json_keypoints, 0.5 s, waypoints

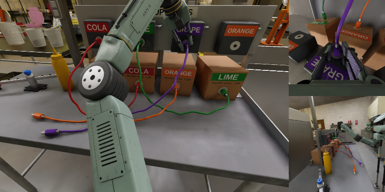R 856 -1 293, 41 -41 -81, -9 87 -49, 28. Camera 241 22 429, 79 20 -57, 25 -97 0
{"arm": {"points": [806.5, 48.6, 390.9, 857.8, -21.5, 304.7, 853.5, 19.8, 281.6]}}

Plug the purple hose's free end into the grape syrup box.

{"arm": {"points": [798.7, 55.3, 403.2, 851.4, -17.1, 318.7, 846.2, 30.9, 292.3]}}
